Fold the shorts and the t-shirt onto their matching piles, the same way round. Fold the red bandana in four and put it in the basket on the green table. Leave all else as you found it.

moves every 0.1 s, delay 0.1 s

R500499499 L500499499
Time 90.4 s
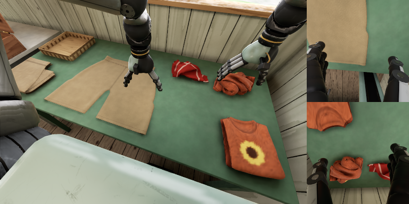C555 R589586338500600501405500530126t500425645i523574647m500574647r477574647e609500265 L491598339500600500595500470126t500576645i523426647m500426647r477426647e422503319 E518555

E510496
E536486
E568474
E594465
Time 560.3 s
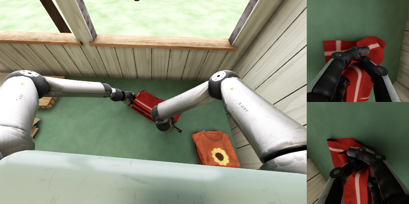C557 R531692331529585543453552429000t500509638i523489640m500518651r477487640e561578312 L463693374528585544546448571000t500497642i523513639m500484651r477513640e400576310 E505557

R499500496 L500500497
R498501495 L499501496
R498502494501499500500 L498501495
R498503494 L498502494
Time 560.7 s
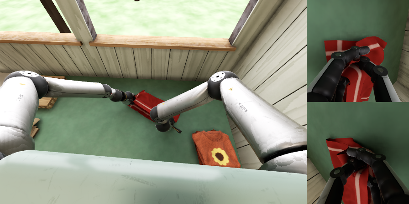C557 R530692330529585543453552429000t500509639i523489640m500518651r477487640e561579312 L463693374528585544546448571000t500496642i523513639m500484651r477513640e399576309 E505557

R498503493 L498502493
R498502493 L498502494
R499502494 L498502495
R499501496 L499501496
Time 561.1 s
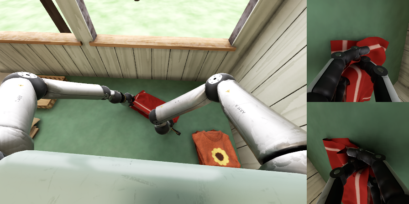C557 R529694328528585544454553429000t500509638i523489640m500518652r477487640e559581311 L462694371528585544546448571000t500497642i523513639m500484651r477513640e398577308 E505557

R499500497 L500500497
L500499498
hold
hold
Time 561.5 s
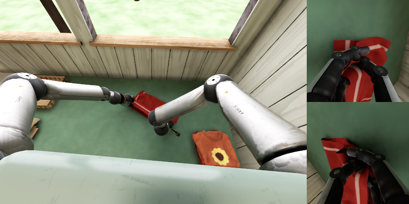C557 R528694327528585544454553429000t500509638i523489640m500518651r477487640e559582311 L461695370528585544546448571000t500496642i523513639m500484651r477513640e398577308 E505557

hold
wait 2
R502500499
hold
hold
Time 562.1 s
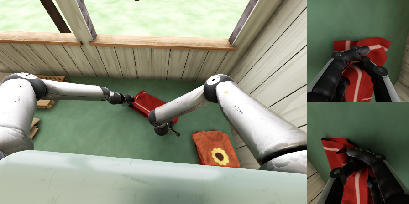C557 R528694327528585544454553429000t500509639i523489640m500518652r477487640e559582311 L461695370528585544546448571000t500496642i523513639m500484651r477513640e398577308 E505557

hold
R500498498t500509495m500470487r500501500 Lt500485489i500499501m500529488r500499500
R500497498t500499498i500512504m500481492r500512504 L500498498t500497496i500487505m500518492r500488504
R500497498t500473507i500525506m500501495r500526506 L500497498t500519502i500468508m500495497r500469507
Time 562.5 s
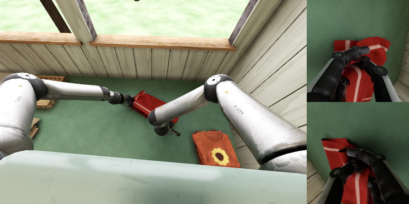C557 R528694327528585544454553429000t500510638i523489640m500518652r477487640e559582311 L461695370528585544546448571000t500497642i523513639m500484651r477513640e398577308 E505557

R500497499499500500500t500455508i500537506m500510495r500538506 Lt500533503i500458506m500487497r500459506
R501497499t500459507m500514496 L501497499t500540504i500467503m500480496
R501497498t500456505i500494500m500488497r500495500 L501497499499500500500t500527501i500479501m500483498r500479501
R501497498500500501500t500472503i500478497m500476496r500477496 L500497499i500490500m500491499r500489500
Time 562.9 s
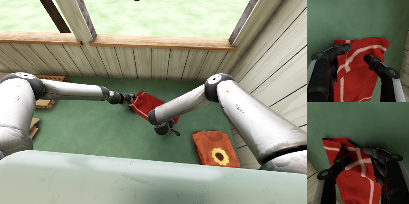C557 R528693326528585543454552428028t500478647i523519646m500524647r477519647e559581311 L461694370528585544546448571028t500522646i523477647m500476648r477478647e397577308 E505557

R501497498499500501500t500496501i500471493m500470493r500469492 L500497498499500501500i500495500
R501497498499500501500t500509498i500477494m500476494r500476493 L499497498
Rt500507497i500489498m500487498r500489498 L500497499r500499500
R501498498t500496497i500517506m500514506r500518506 L499497499499500501500
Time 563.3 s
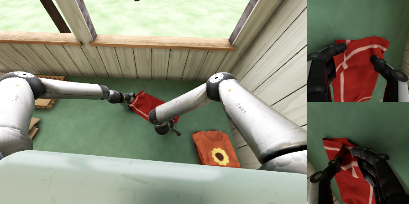C557 R528692326527586542453551427017t500461648i523493641m500495641r477492641e560580312 L460693370528586543547449572050t500535645i523467647m500467647r477467647e397576308 E505557

R501498497499500501500t500503497i500539505m500537505r500540506 L500497499
R502498498r500538504 L500497499
hold
Ri500513500m500513500r500513500
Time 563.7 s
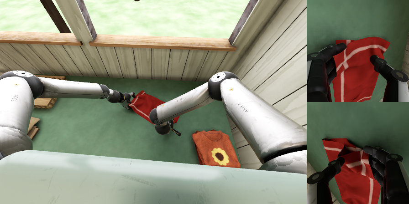C557 R529692326527587542453549427043t500464645i523524647m500524647r477524647e561579312 L460693370527587542547450573051t500535645i523467647m500467647r477467647e397575308 E505557

Rt500501500m500506500r500506500 L501499499
R500499499
hold
hold
L502499499
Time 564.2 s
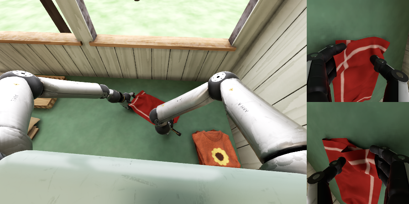C557 R528692326527587542453549427050t500465645i523532647m500533646r477532647e561579312 L460693370527587542547450573051t500535645i523467647m500467647r477467647e397575308 E505557

hold
hold
hold
R500499495 L497499497
R500499490 L493498495499500500500
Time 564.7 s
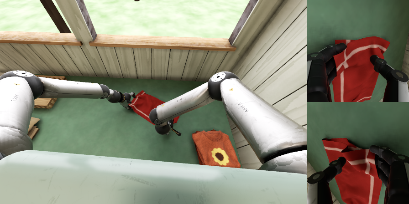C557 R528692325527587542453549427050t500465645i523533647m500533646r477533647e561579312 L460693370527587542547450573051t500535645i523467647m500467647r477467647e397575308 E505557

R499499486499500500500 L489498492499500501500
R498498484 L488497490498500501500
R496494482497500502500 L486493488497500502500
R496489482495500503500 L487488487496500503500
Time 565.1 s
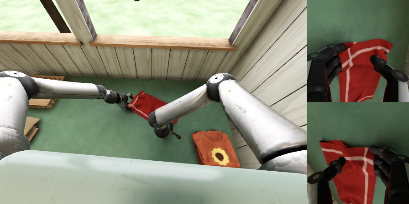C557 R527691319526588540453548426050t500465645i523533647m500533646r477533647e560581312 L455692367526588540547452574051t500535645i523467647m500467647r477467647e394574306 E505557

R497485487495500504500 L490485489495500504500
R498483491495500504500 L496482493494500504500
R500481496495500503500e512483505 L499481497495500504500
R501480499495500503500 L501480499495500504500e506486508
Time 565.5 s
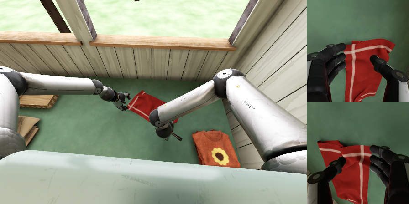C557 R526685315521592533450540423050t500465645i523533647m500533646r477533647e565577313 L451685363522592533550461577051t500535645i523467647m500467647r477467647e390568305 E505557

R501480501495501503500 L501480500495500503500e506484508
R501479502496500503500e512477504 L503479501495500503500
R502479502496500503500e507471504 L503479501495500503500
R502477504495500503500e512471503 L505476502495500503500
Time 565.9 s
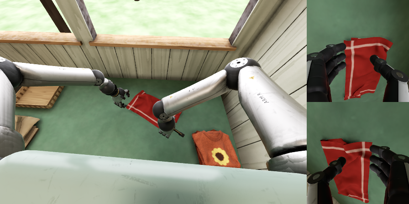C557 R526676315517595527449532420050t500465645i523533647m500533646r477533647e570568314 L451677363517595527551468580051t500535645i523467647m500467647r477467647e392561308 E505557

R503478505495500503500 L506477503495500504500
R504477507495500503500 L508476505496500504500
R505479508496500502500 L508478505496500503500
R504482508497500502500 L507482505496500502500
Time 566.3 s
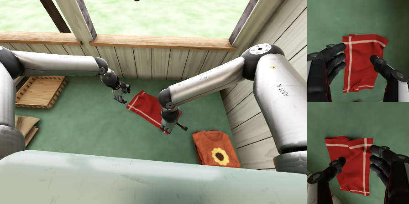C557 R527667318513597521448525419050t500465645i523533647m500533646r477533647e577557315 L454668365513597521552475581051t500535645i523467647m500467647r477467647e396555311 E505557

R502486507498500502500 L506485504
R501490504498500501500 L505489502499500501500
R501495501 L502495500499500501500
hold
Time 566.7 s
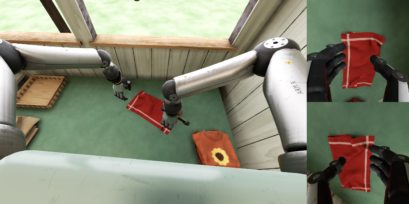C557 R527662320511598517447520418050t500465645i523533647m500533646r477533647e581553314 L456662367511598517553479582051t500535645i523467647m500467647r477467647e399552313 E505557

L501499499
R501499499
R501499500t500502500i500498500m500498500r500498500 Lt500498500i500502500m500502500r500502500
R502499503500498500500t500503500m500499500 L501499496500498500500r500501500
R502500508500496500500t500507499i500496500m500497500r500496500 L501499493500495500500t500493499i500504499m500504499r500503499
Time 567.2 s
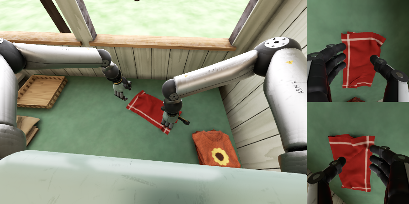C557 R527661321511598517447520418050t500465645i523533647m500533646r477532647e582553314 L456662367511598517553480582050t500535645i523467647m500467647r477467647e399551314 E505557

R503500513499493500500t500501500i500499500m500499500r500499500 L502500490499493500500t500499500i500501500m500501500r500501500
R503500517498490500500 L503500487498491500500
R504500521498488500500 L504500485498488500500t500501500
R504501523499488500500 L505500485498487500500
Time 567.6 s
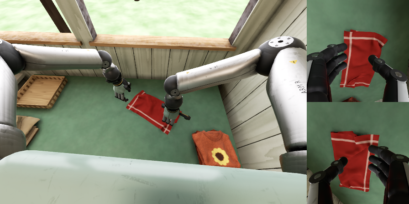C557 R528661327510598516456519412045t500469645i523530647m500531647r477530647e584552314 L456662364510598516544481588045t500532645i523469647m500469647r477469646e399552313 E505557

R503500523499487500500 L506501485498487500500
R502500522498487500500e499494500 L506501485498487500500
R503500522498487500500 L507500486498487500500
R502500521499487500500 L507500487498487500500
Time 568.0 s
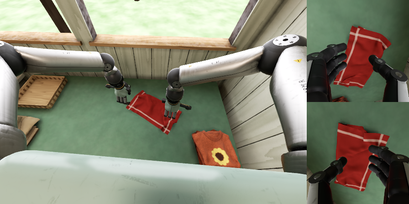C557 R529662337507599515474516405046t500468645i523531647m500531647r477530647e584550313 L458663358507599515526484595046t500532645i523469647m500469647r477469647e399554313 E505557

R502500520499487500500 L508500488498487500500
R502500519498487500500 L508500489498487500500
R500500518498487500500 L509500490498488500500
R499500518499487500500 L510500490498487500500
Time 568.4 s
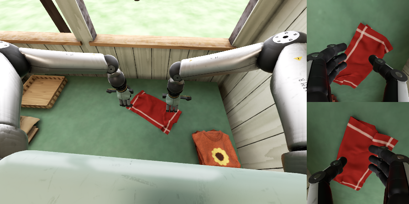C557 R530662346505599514491514401046t500468645i523531647m500531647r477530647e583549314 L461663353505599514509486599046t500532645i523469647m500469647r477469647e400555314 E505557

R497500519499487500500 L511500490498487500500
R496500518498487500500 L513501490498487500500
R495500518498487500500 L514501490498487499500e512501506
R494500517498487500500 L515500491498487500500e515502507
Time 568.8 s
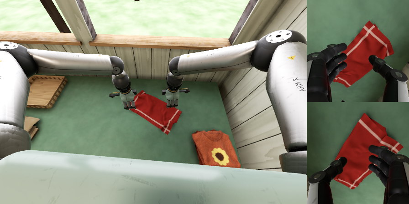C557 R529662355503599511513511401046t500468645i523531647m500531647r477530647e579549315 L466663349502599511487489599046t500532645i523469647m500469647r477469647e404557316 E505557

R493500515499487500500 L515499493498487500500e514506506
R493501514499487500500 L515500493498487500500e515506506
R493500513499487500500 L515501494498487500500e516506506
R493500512498487500500 L516501496498487500500e516504506
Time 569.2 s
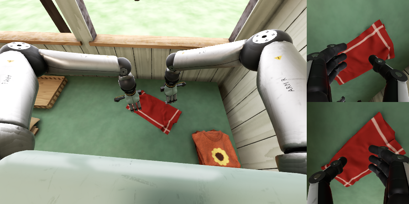C557 R525663362501600509533508406046t500468645i523531647m500531647r477530647e572549316 L472664346501600508468492594046t500532645i523469647m500469647r477469647e410559318 E505557

R494500511498487500500 L515500498498487500500
R493500510499487500500e485510502 L515499499499487500500
R493500509499487500500e485511502 L516500499499487499500
R493501509498487499500e481511500 L515501499498486500500
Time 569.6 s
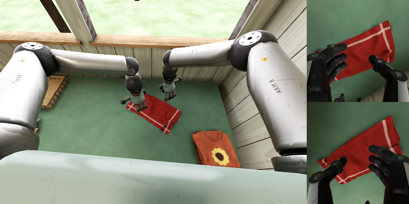C557 R523663367500600506548505413046t500468645i523531647m500531647r477530647e566551316 L478664345500600506452495587046t500532645i523469647m500469647r477469647e416560321 E505557

R494500508498487499500e481512500 L515501499498487500500e518507504
R492499508498487500500 L516499501498487500500
R492499507499487500500 L516499502498487499500
R493502505499487500500e479514499 L516502501498487499500
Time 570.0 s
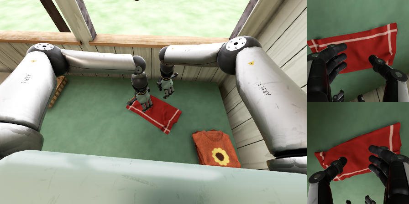C557 R519663372499600503567502426046t500468645i523531647m500531647r477530647e559554316 L486664346499600503433497574046t500532645i523469647m500469647r477469647e423562322 E505557

R494499505499489500500e481513498 L514499502499489500500
R495500502499491500500e482511498 L510499501499493500500
R497499500500494500500e488508498 L505500500500497500500e508492504
R499499499500498500500 L502499499500499500500e510480504
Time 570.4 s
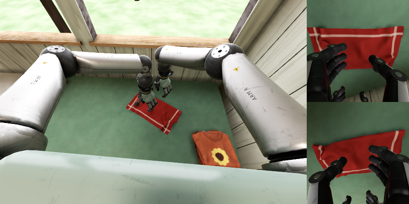C557 R516664374499600500579501438046t500468645i523531647m500531647r477530647e551558315 L491666346500600500422499563046t500532645i523469647m500469647r477469647e429564323 E505557

Le511474504
Le513475504
Re497503499 L499499499e513476502
Le515475501
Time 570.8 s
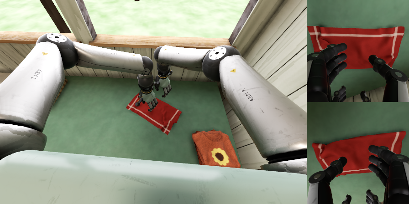C557 R515665375499600500580501440046t500468645i523531647m500531647r477530647e551559315 L492666347500600500421499562046t500532645i523469647m500469647r477469647e433554325 E505557

L500499498e515476501
R500499498500499500500 L502499499500498500500e515484500
R499500498500497500500 L505500500499496500500
R499499498 L505500501499496500500
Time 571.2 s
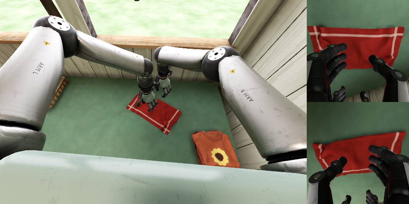C557 R515665375499600500580501440046t500468645i523531647m500531647r477530647e550559315 L492666347500600501421499561046t500532645i523469647m500469647r477469647e439545325 E505557

R499498499500499500500 L503499500
hold
hold
hold
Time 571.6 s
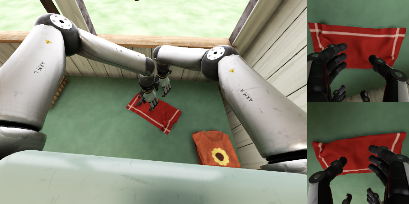C557 R514664375499600500582500442046t500468645i523531647m500531647r477530647e549559315 L493665347500600500419500558046t500532645i523469647m500469647r477469647e440544325 E505557

hold
hold
R502499497
hold
hold
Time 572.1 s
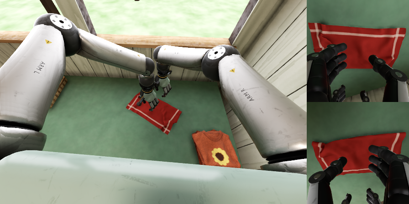C557 R515664374500600500582500442046t500468645i523531647m500531647r477530647e550559315 L493665347500600500419500558046t500532645i523469647m500469647r477469647e440544325 E505557

hold
R500500498 L500500499
R500504498e494510499 L500504499e502507500
R501511498e494517499 L500511499e502514500
R501519498e494522498 L501519499e503520500
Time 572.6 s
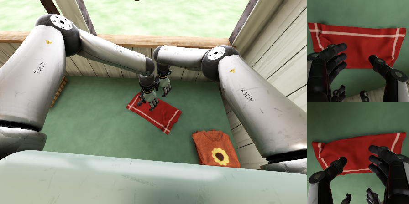C557 R515664375500600500582500442046t500468645i523531647m500531647r477530647e550559315 L493666347500600500419500558046t500532645i523469647m500469647r477469647e440545325 E505557

R501522498e494525499 L501522499e503522500
R501519498e495523499 L500519499e502521500
R501516498e496519500 L500516499e501518500
R501515498e496520500 L500515499e501518499
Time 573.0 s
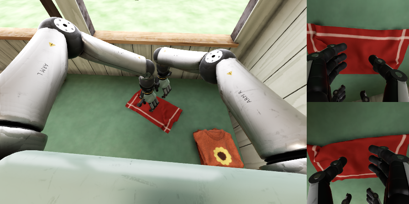C557 R515667374500600500581500442046t500468645i523531647m500531647r477530647e549562315 L493668347500600499419500558046t500532645i523469647m500469647r477469647e440547325 E505557

R501516497e496522500 L500517499e501520500
R501516498e495520499 L500516499e501519500
R501514498e496518500 L501514499e501516500
R500514498e496518499 L501514499e502517500
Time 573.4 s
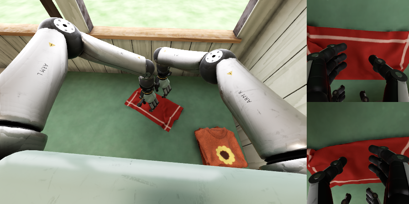C557 R515667375500600500581500442046t500468645i523531647m500531647r477530647e549562315 L493668347500600500419500558046t500532645i523469647m500469647r477469647e440547326 E505557

R501514498e496519500 L500514499e501517500
R501513498e496518500 L500513499e501516499
R501510498e498514500 L500510499e501514500
Re498508500 Le501507500
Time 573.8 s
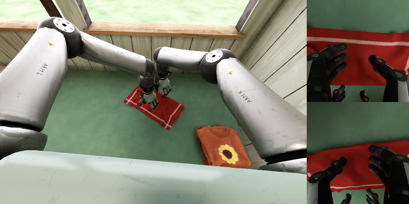C557 R515666375500600500581500442046t500468645i523531647m500531647r477530647e549561315 L493667347500600500419500558046t500532645i523469647m500469647r477469647e440546325 E505557

R501499498
hold
hold
hold
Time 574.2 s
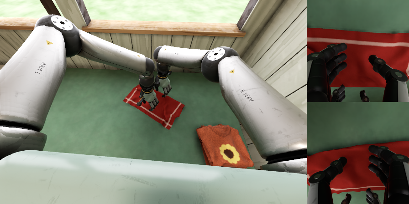C557 R515665375500600500581500442046t500468645i523531647m500531647r477530647e550560315 L493666347500600500419500558046t500532645i523469647m500469647r477469647e440545325 E505557

R500500498 L500500499
R500502498 L500502499
R501504498 L500504499
R501505498 L500505499
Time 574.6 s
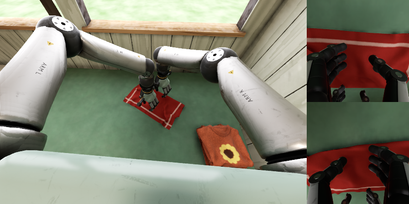C557 R515665375500600500582500442046t500468645i523531647m500531647r477530647e549560315 L493667347500600500419500558046t500532645i523469647m500469647r477469647e440546325 E505557

R500505499 L500505499e507501500
R500505498 L500505499e508497500
R500504498 L500504499e507498500
R500504498 L500504499e507500500
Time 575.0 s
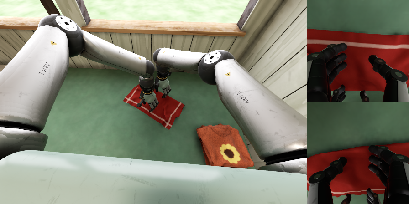C557 R514668375500600500582500442046t500468645i523531647m500531647r477530647e548562315 L493669347500600500419500558046t500532645i523469647m500469647r477469647e442545325 E505557

R500505498 L500505499e508501500
R500505498 L500505499e508500500
R500505498 L500505499500499500500e507501500
R501504498 L500505499e507501500
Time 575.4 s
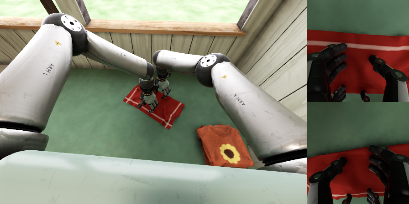C557 R514670375499600500581500442046t500468645i523531647m500531647r477530647e547564314 L493671347500600500419500558046t500532645i523469647m500469647r477469647e445544325 E505557

R501504498 L500504499e506501500
R500504499 L500504499e506502500
R500505498 L500505499e507502500
R500505497500499499500 L500505499e507501500
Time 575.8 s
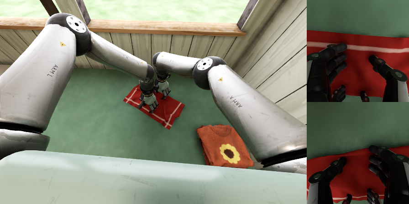C557 R514673375500600500581500442046t500468645i523531647m500531647r477531647e545566314 L493674347500600499418500557046t500532645i523469647m500469647r477469647e447544325 E505557

R501499498500500500500 L501498499e501501500
L500497499e498502500
Le499502500
hold
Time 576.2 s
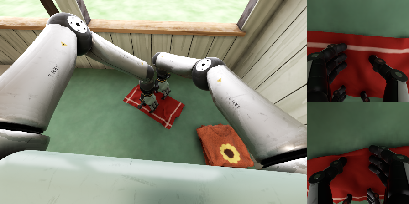C557 R514672375500600500581500442046t500468645i523531647m500531646r477531647e544567313 L493674347500600499418500557046t500532645i523469647m500469647r477469647e448544325 E505557

R501499497
hold
hold
R501500497 L500500499
R501501497 L500502499
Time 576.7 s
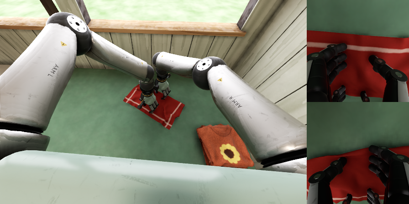C557 R514672375500600500581500442046t500467645i523531647m500531646r477531647e545567314 L493673347500600500418500558046t500532645i523469647m500469647r477469647e448544325 E505557

R501503497 L500502499
R501503497500499499500r500501500 L501502499
hold
R501502497i500501500 L500502500
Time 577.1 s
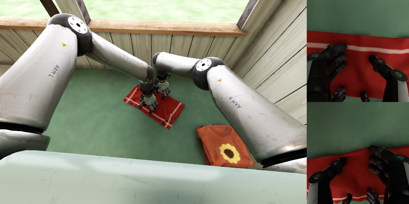C557 R514672376500600500582500442046t500467645i523531647m500531646r477530647e544567314 L493674348500600500418500557046t500532645i523470647m500469647r477469647e448545326 E505557

R501502497 Li500499500
R501503497
Lt500501501
hold
Rr500501500
